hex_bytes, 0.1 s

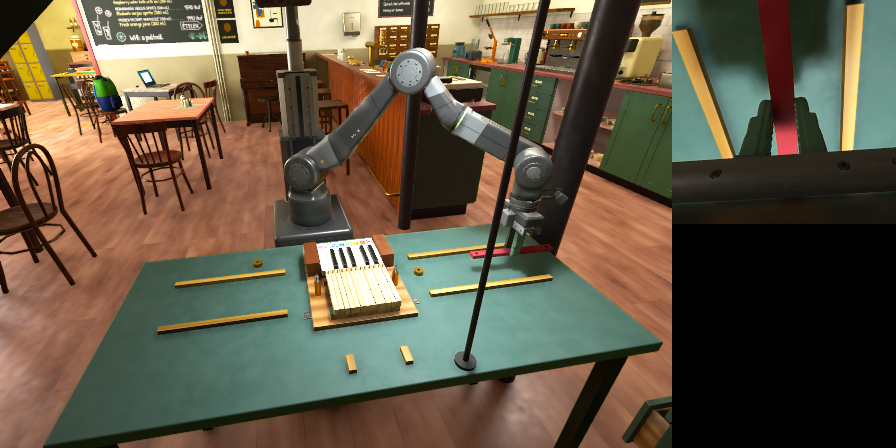R 446 516 766, 0 100 0, 12 0 -99, 19. Base. Camera 1323, -2 49 87, 100 3 0

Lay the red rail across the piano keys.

71581A743800800800FFF800800800
